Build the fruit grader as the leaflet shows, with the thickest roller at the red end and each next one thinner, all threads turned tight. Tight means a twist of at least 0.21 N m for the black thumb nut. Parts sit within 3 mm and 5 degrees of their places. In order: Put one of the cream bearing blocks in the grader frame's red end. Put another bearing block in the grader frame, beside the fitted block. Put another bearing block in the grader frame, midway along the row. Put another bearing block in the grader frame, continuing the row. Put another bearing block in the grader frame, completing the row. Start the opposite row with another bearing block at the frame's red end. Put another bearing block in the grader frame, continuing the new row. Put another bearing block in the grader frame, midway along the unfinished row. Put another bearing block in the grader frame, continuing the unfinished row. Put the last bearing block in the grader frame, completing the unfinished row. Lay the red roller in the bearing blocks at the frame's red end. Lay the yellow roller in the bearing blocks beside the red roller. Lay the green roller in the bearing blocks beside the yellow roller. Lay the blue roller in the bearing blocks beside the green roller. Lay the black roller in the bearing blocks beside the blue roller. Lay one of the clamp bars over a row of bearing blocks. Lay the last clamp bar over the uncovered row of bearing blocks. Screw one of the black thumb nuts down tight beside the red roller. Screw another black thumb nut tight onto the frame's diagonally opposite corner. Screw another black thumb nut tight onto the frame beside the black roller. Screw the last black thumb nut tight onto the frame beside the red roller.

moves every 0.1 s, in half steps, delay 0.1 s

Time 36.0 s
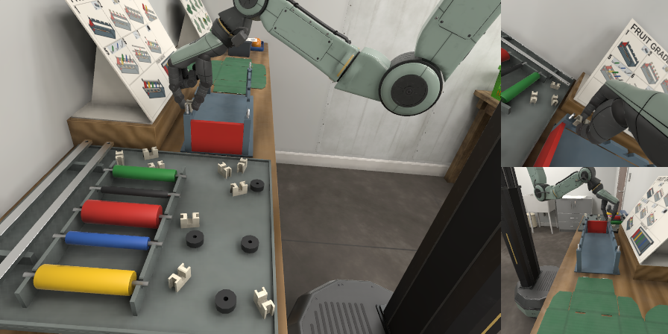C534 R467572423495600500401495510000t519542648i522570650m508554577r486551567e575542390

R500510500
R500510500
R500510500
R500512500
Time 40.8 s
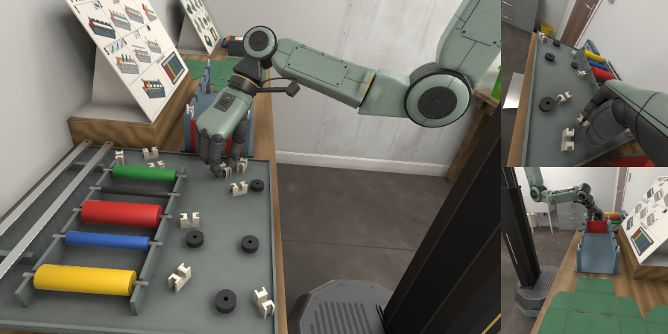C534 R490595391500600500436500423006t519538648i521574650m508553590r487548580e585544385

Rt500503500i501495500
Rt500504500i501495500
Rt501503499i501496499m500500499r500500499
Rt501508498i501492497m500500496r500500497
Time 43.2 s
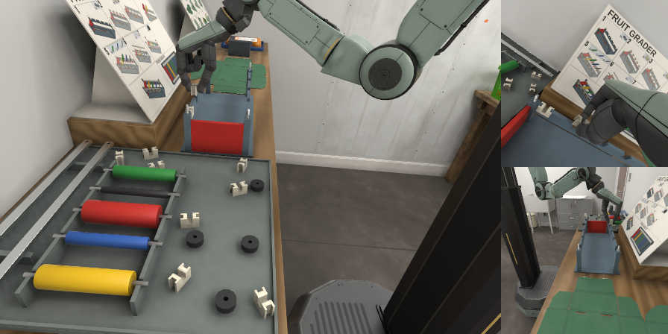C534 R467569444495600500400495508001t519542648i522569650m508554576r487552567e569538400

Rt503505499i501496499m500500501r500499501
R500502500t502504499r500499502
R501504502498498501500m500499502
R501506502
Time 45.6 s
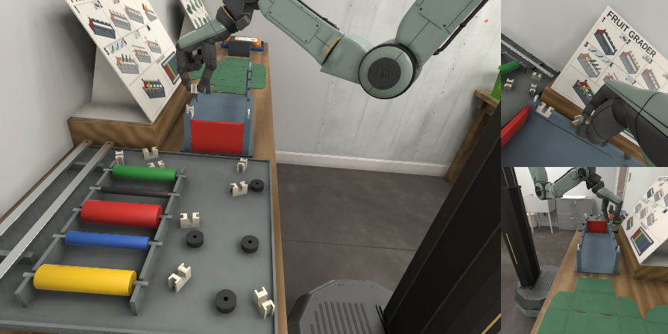C534 R467569444495600499400495507001t521541649i522569650m508554576r487551568e568538401

R500500500
hold
R499498498507500501500
R500500496520498500500
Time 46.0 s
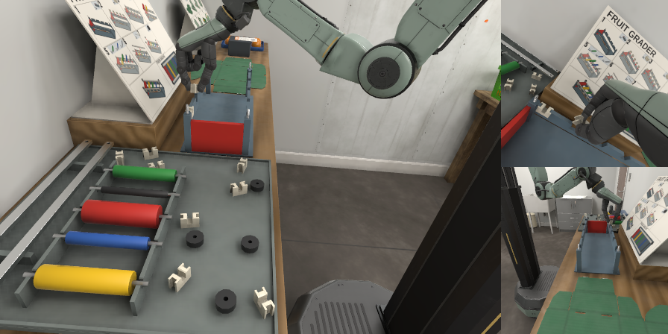C534 R467569444495600500400495507001t521541648i521570650m508553578r487551570e568538401

R499502494527498497500
R499500494530498498500
R499502492528498499500
R499504494523498499500
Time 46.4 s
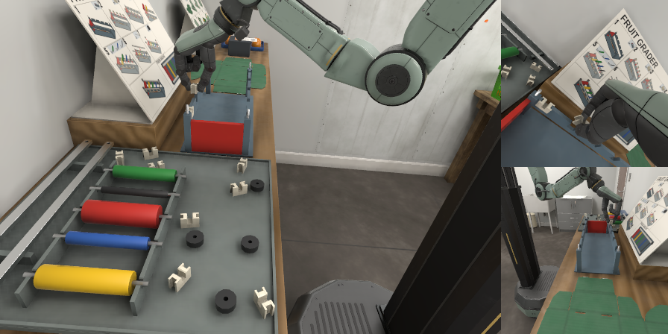C534 R467569444496598520400495504001t520541648i521570650m508553578r487551570e570540396

R499504498517498499500
hold
R500500500
hold
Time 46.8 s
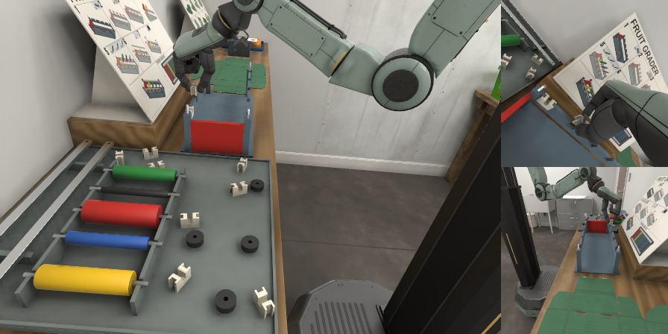C534 R467569444496596529400495503001t521541648i521570650m508553578r487551570e572541393

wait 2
R503502501499498503500
R503504501
R502508499499498503500
R500510500
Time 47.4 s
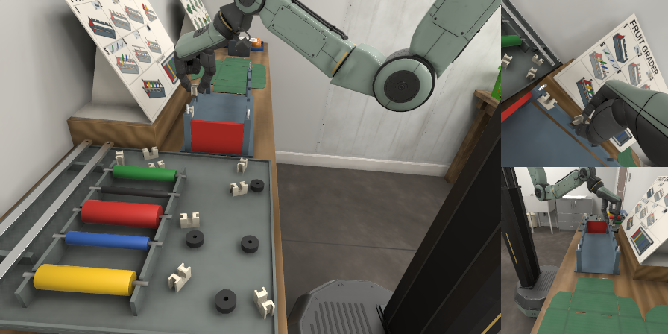C534 R467570444495596529400494502001t521541648i521570650m508553578r487551570e573541393

R500512500
R500512500
R500512500
R501514502t500506498i501494498
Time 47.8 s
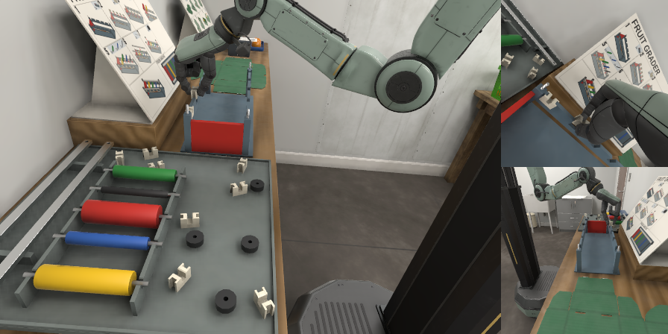C534 R467572443494596528400493501001t520541648i521570650m508553578r487551570e574541393

R501516502t500508498i501493498m500501499r500500499
R500516504t500509497i502491497
R499500503t500511497i502490497m500501498r500501498
hold
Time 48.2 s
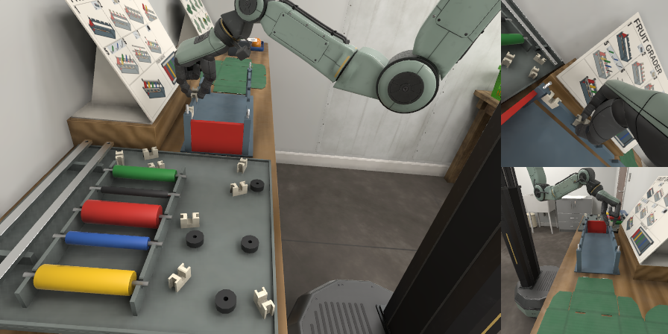C534 R467573443493596529400493501001t520541648i522569650m508554577r487551569e574541392

R499502503
hold
hold
hold
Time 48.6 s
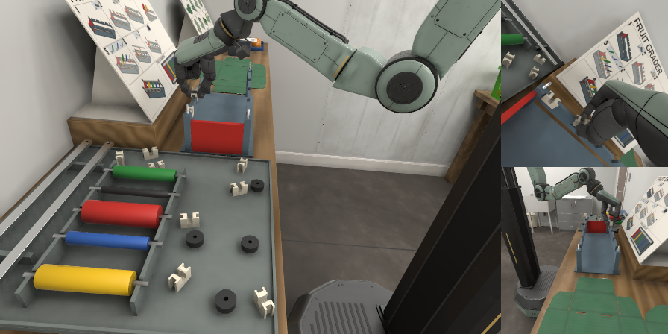C534 R467573443494596528400493501001t520541648i522569650m509554576r487552568e574541392

R500492504t501512496i501488496
R502480504
R501476502
R500478500t501508498i501492498
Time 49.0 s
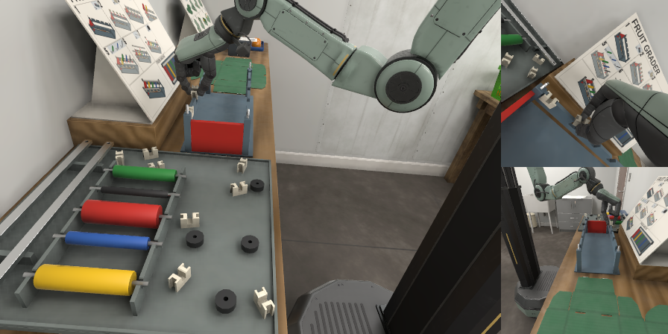C534 R467571444494596529400493501001t520542648i521569650m509554576r487552567e574541393

R500486500t501504499i501495499
Ri501495498m500500501r500499501
R500500500t500505499m500499502r500499502
hold
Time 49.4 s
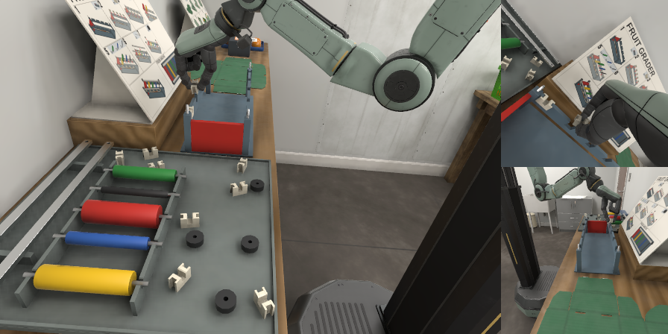C534 R467568444494596528400493501002t520541648i522570651m509554576r487552568e573541393

R500498500497500499500
R499500503487500501500
R499500507476502504500
R500500509469502505500
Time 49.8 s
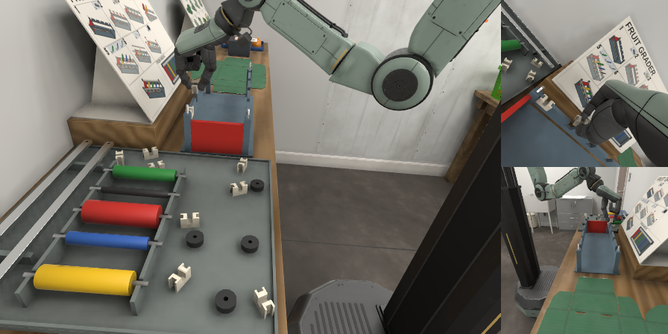C534 R467568444494597525400493502001t520541649i522570650m509553578r487551569e572541394

R501502508467500505500t501506498m500500501
R503502507467500505500
R502502506469500505500
R500504504473500503500t501505499
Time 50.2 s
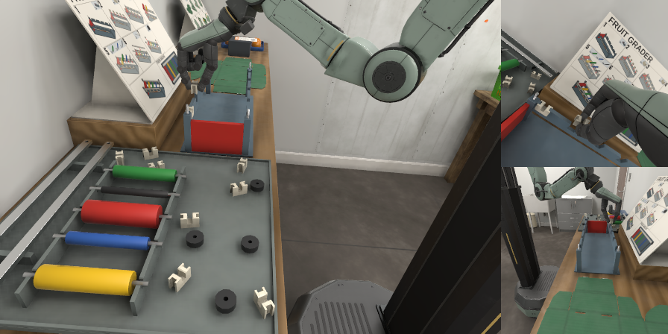C534 R467568445490599501401490504001t520541648i522570650m509553578r487551569e570539400

R500506504479500502500
R502504504488502503500
R501502502
R500500500500500500500
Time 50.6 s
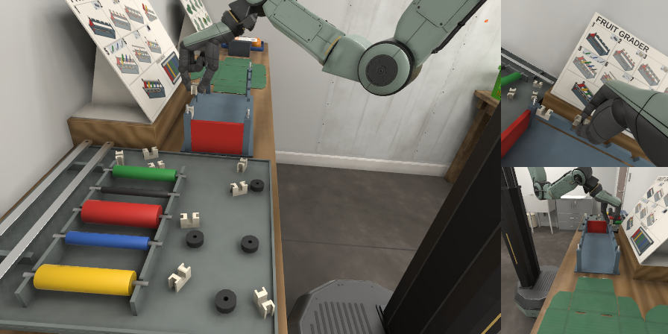C534 R467569445488598485401489506001t520541649i522570650m509553579r487551569e569538403

hold
hold
R499502498500500496500
R499502498501502493500
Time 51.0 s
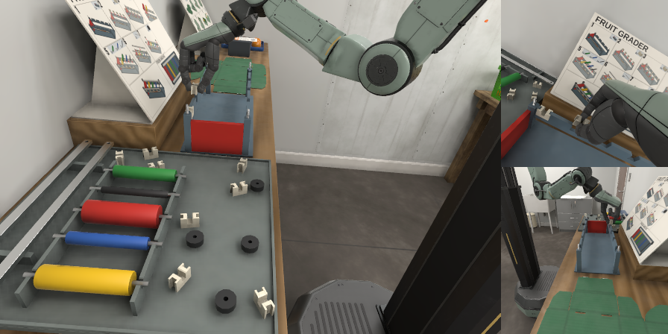C534 R467569445488598485401489506001t520541649i522570650m509553579r487551569e569538404

R497502499502502490500
R497502497502502490500
R497506499502500495500
R500510500
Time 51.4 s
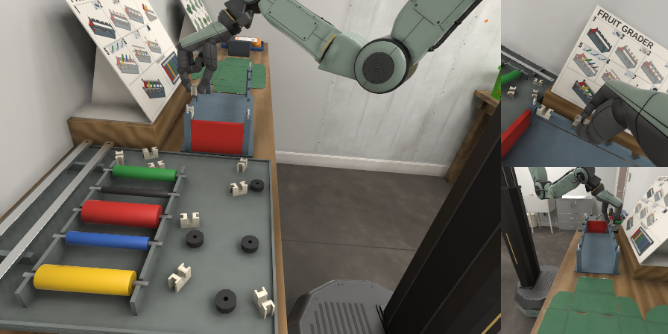C534 R467570445494599487400495508001t520541649i522570650m509553579r487551569e567537404

R502510499
R502510499
R500512500
R500512500
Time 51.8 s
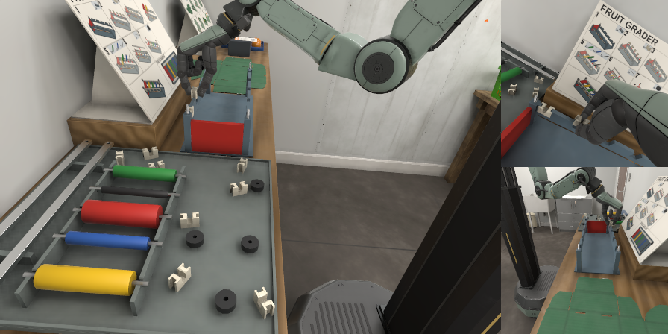C534 R467572444495599487400496507001t520541649i522570650m509553579r487551569e567537404

R500510500
R500510500
R500510500
R500510500
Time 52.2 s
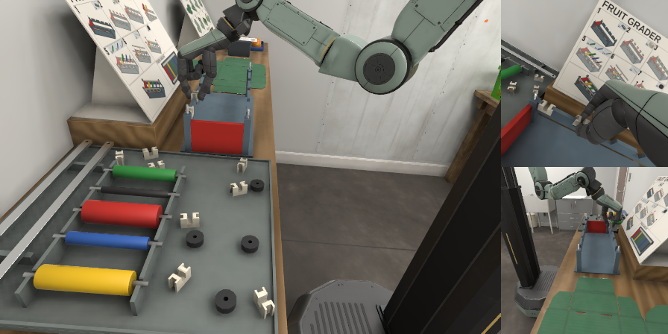C534 R467575444495599487400496507002t520541649i522570650m509553579r487551569e567537403

R500510500
R500510500
hold
Rt501507498
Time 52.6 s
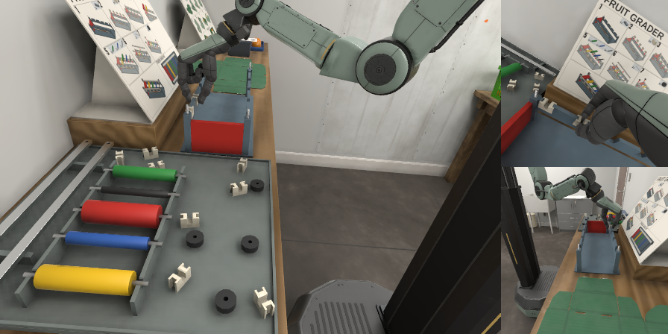C534 R467577445495599487400495507002t520541649i522570650m509553579r487551569e568537403

Rt501508498i501494499m500500499
Rt501509497i501492498m500501498r500500499
Rt501507498i501494498
Rt500502499i500498499m500500501
Rt500499500i500501500r500500501
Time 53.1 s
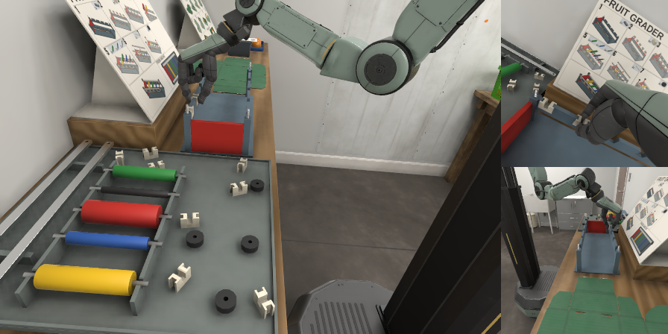C534 R467577445494599487400495507002t520541648i522570650m509554577r487551569e568537403

Rr500500501
Rt500499500i500501500
Rt500499500i500501500
Rt500497500i499503499
Rt500495500i499505499
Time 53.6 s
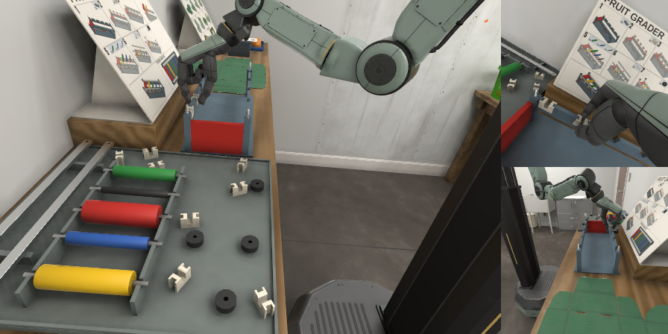C534 R467577445495599487400496507005t520539648i522572650m509553579r487551569e568537403

Rt500497500i499504500m500499501r500500501
Ri500503501m500501504r500498505
R499496498m499502505r500498507
R499478498m499501505r500499506
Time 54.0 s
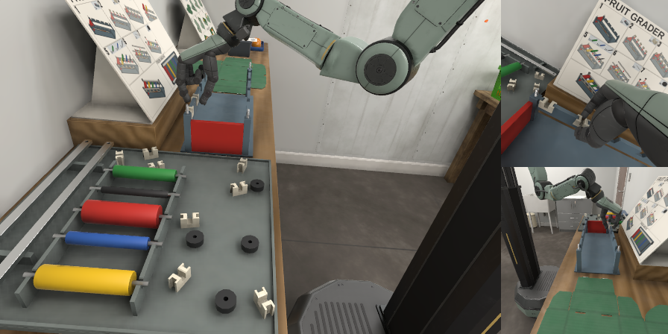C534 R467577444495599487400496507011t520535648i521577650m509554581r487549573e568537403

R501456497500504500500r500499505
R510438478502514499500m500500503
R525436452503524497500
R539466420502536495500m500500502r500500501
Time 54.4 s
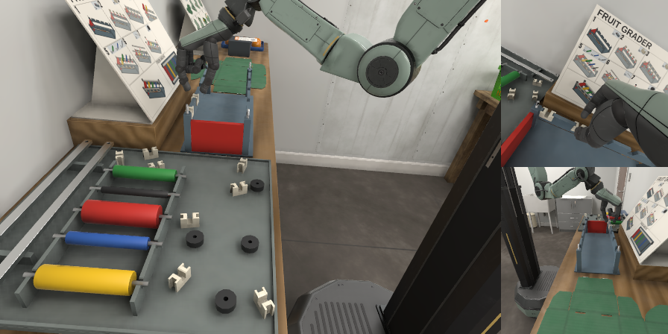C534 R469567441494599488401496514011t520535648i521577650m508554586r487548579e568538402

R549504396502544495500m500500502
R549524396504546494500m500499502
R546530406503544492500
R543530414504542494500m500499501
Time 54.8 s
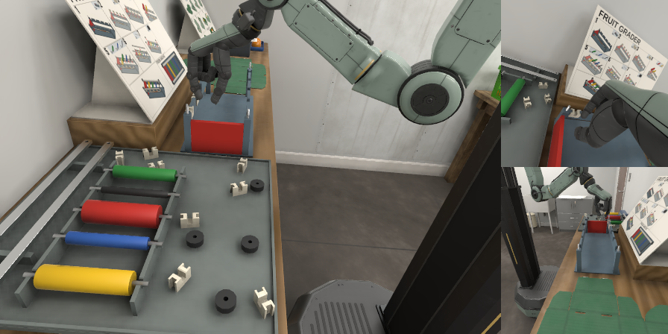C534 R479567420495600493411499546011t520535648i521577650m508554588r487548579e582544387

R539528418502540495500m500499501
R538526421502540495500
R539526420502540495500
R540526417502538495500
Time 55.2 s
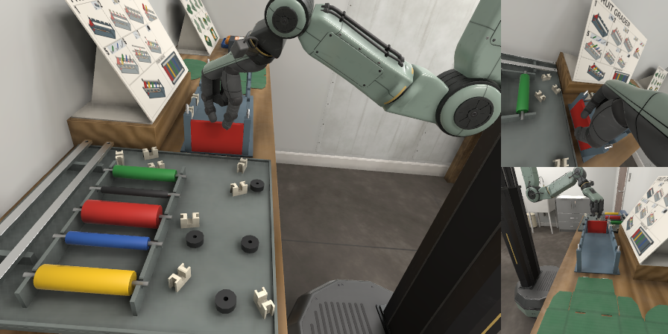C534 R488573403496600497430500572010t520535648i521577650m508553589r487548579e594545380

R540528415502536495500
R540530415501532493500
R540534415501528493500
R532536432500520496500
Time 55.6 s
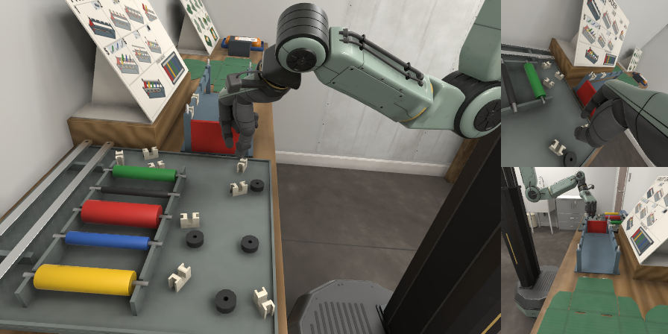C534 R497579384498600500452499587010t520535648i521577650m508553589r487548579e597545379

R521538454498510496500
R512528477
hold
R500502500
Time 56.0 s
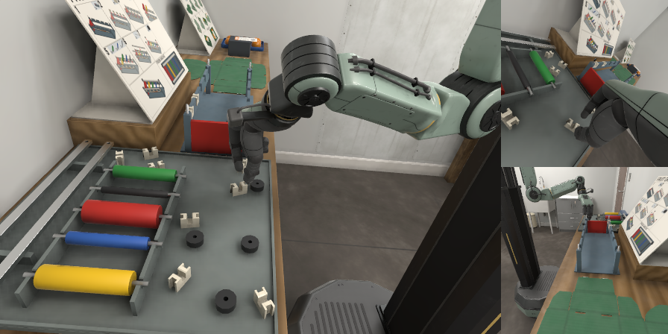C534 R501585376499600501458499591010t520535648i521577650m508553589r487548579e597545379

hold
R499500498
hold
hold
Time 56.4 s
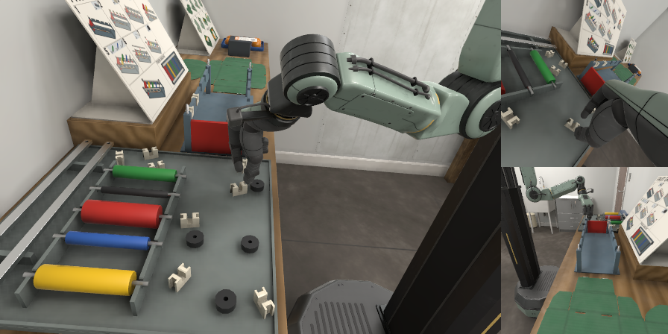C534 R501585375500600500458500591010t520535648i521577650m508553589r487548579e597545379

R499500498
hold
hold
R497520499
R493538499
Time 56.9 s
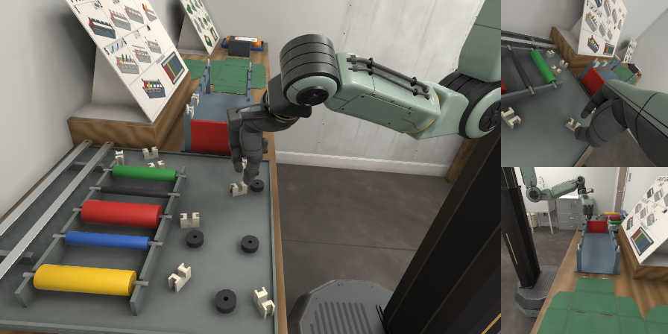C534 R501586375500600500458500591010t520535648i521577650m508553589r487548579e597545378

R491542500
R491536500
R496522500
hold
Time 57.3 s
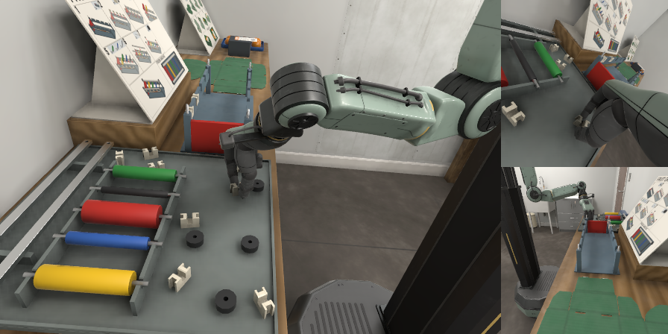C534 R499595375500600500458500591010t520535648i521577650m508553589r487548579e596545378

hold
hold
hold
R501500502
hold
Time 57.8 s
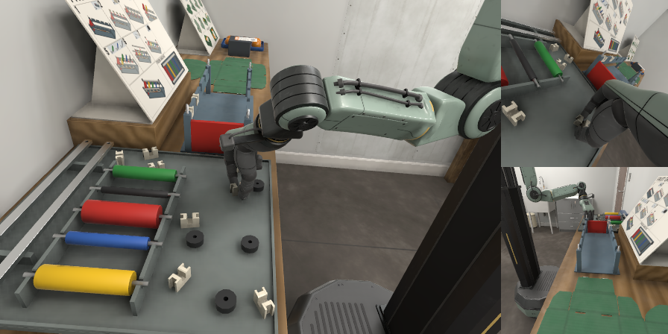C534 R499595375500600500458500591010t520535648i521577650m508553589r487548579e596545378

R501500502
hold
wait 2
Rt500503500i500496500
Rt500504500i500494500
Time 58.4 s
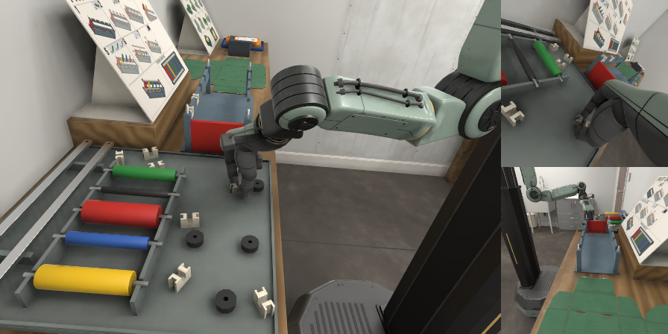C534 R499595375500600500458500591010t520535648i521577650m508553589r487548579e597545378

Ri500494500
Rt500504500i501494500
Ri501494500
Rt499499500i500498499
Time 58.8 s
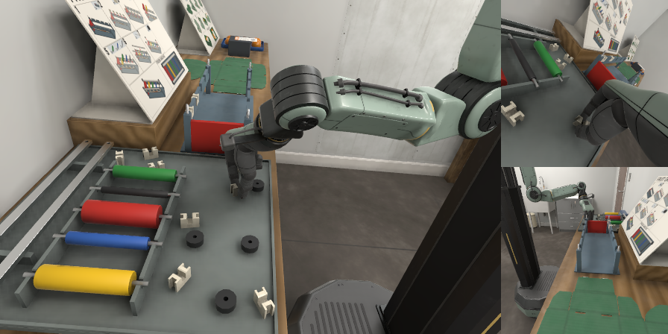C534 R499595375500600500458500591003t520540649i522570651m508553589r487548579e597545378

Rt500504499i501494498m500500499r500500499
Rt501510497i502491496m500500496r500500497
Rt502514496i502488496r500500496
Rm500500496
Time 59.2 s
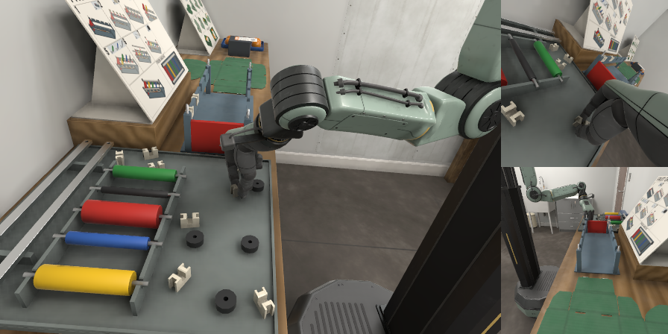C534 R499595375500600500458500591001t520540648i522568650m508553587r487548577e597545378

R500490500m500500496r500500497
R500470500m500500496r500500497
R499444503500496500500m500500496r500500497
R497422508500488500500m500500496r500501497
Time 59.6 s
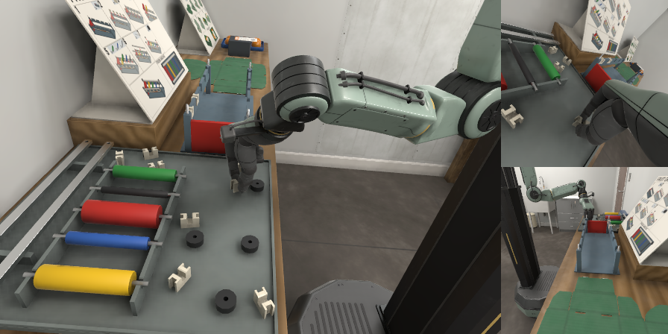C534 R499590375500600500457500590001t520541648i522568650m508553582r487548573e596545378

R489416531500480500500r500501497
R477424567503472501500m500500497r500501497
R468446588503468501500
R467472595501468502500m500501498r500501498
